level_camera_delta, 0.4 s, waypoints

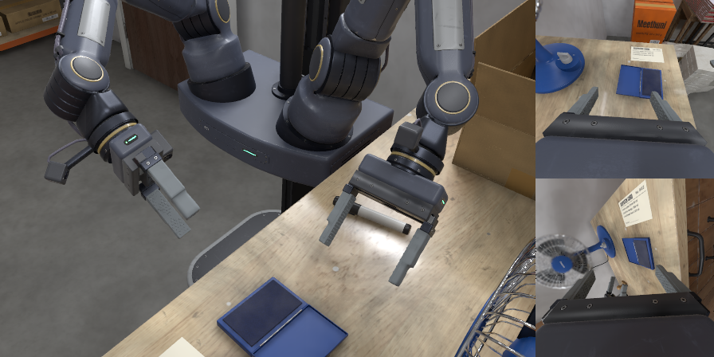R -104 459 472, 65 53 -55, -22 82 53, 110. L 124 491 440, -50 63 -60, -75 3 66, 94. Camera 1512, 1 64 77, 100 -1 0

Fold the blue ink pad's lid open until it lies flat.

R492495507500500500500 L501495508500500500516
